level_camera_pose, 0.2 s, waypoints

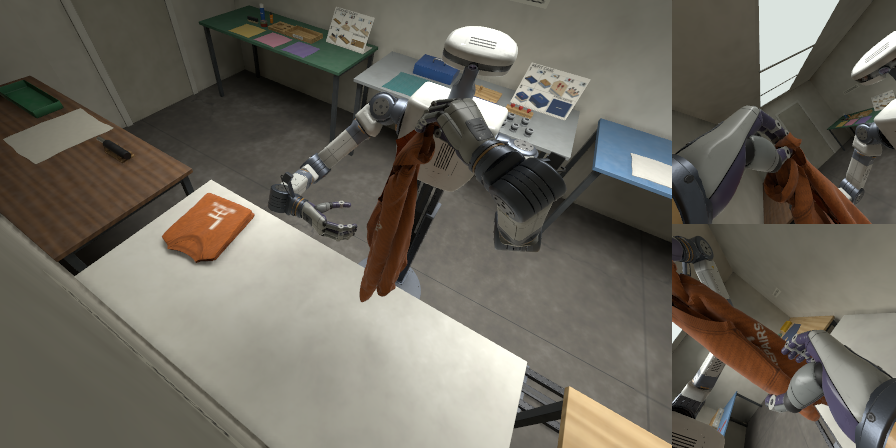R 85 663 572, 99 0 16, 16 0 -99, 70, tips 15 4 124, 21 89 125, 4 89 125, -12 90 122, -28 91 108. L 211 320 512, -33 61 72, 26 79 -55, 0, tips 15 -44 122, 22 -57 126, 5 -57 126, -12 -49 121, -27 -51 109. Base. Camera 1183, 5 77 63, 100 -7 0
R521666393599500516516500401070t500500500i500500500m500500500r500500500l500500500 L553580378467561572526579445000t500500500i500500500m500500500r500500500l500500500 B500500500

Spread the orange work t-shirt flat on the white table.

R529666394599500515515500401070 Lt505469482i497524488m500512493r500499500l500499500
